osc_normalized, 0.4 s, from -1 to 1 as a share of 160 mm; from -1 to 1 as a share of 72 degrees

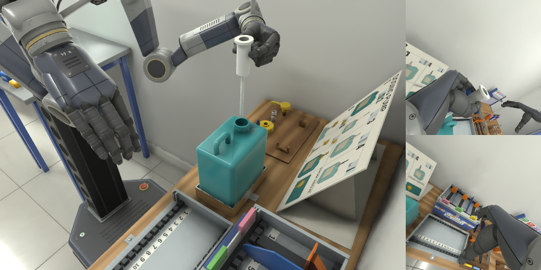R 517 -153 397, 0 0 -100, 100 0 0, 96, tips 15 -12 123, 21 106 124, 4 106 125, -13 107 122, -28 104 102. L 531 186 403, 8 -100 0, -100 -8 0, 13, tips 15 -27 124, 15 -64 125, 7 -44 63, -10 -42 56, -22 -42 51. Base. Camera 878 -307 694, -53 53 -66, 74 67 -5

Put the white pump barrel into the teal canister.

[0.000, 0.000, 0.000, 0.000, 0.000, 0.000, -1.00, 0.000, 0.000, 0.000, 0.000, 0.000, 0.000, 0.000, 0.000, 0.000, 0.000, 0.000, 0.000, 0.000, 0.000, 0.000, 0.001, 0.008, -0.037, -0.003, -0.001, 0.000, 1.00, 0.000, 0.000, 0.000, 0.000, 0.000, 0.000, 0.000, 0.000, 0.000, 0.000, 0.000, 0.000, 0.000, 0.000, 0.000, 0.000, 0.000, 0.000]
